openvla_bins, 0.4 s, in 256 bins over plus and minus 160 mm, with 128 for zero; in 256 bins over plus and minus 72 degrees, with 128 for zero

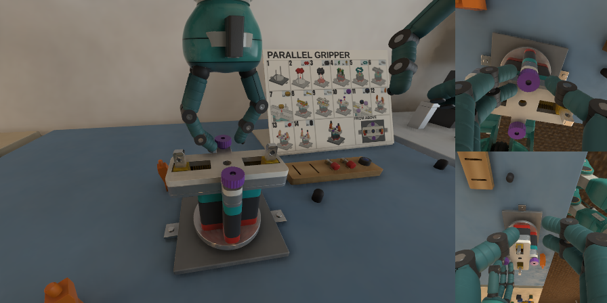R 209 -70 171, -31 84 44, 24 51 -82, 24, tips 0 -21 145, 12 20 147, -12 20 147. L -4 -23 240, 0 86 51, 95 -15 26, 30, tips 0 24 145, 12 -23 146, -12 -23 146. Base. Head -9 30. Camera 249, 0 -86 -51

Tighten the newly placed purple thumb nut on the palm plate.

128 128 128 128 128 128 49 128 128 128 128 128 128 128 128 128 127 127 129 128 57 86 60 128 128 128 128 128 128 128 128 128 128 128 128 128 128
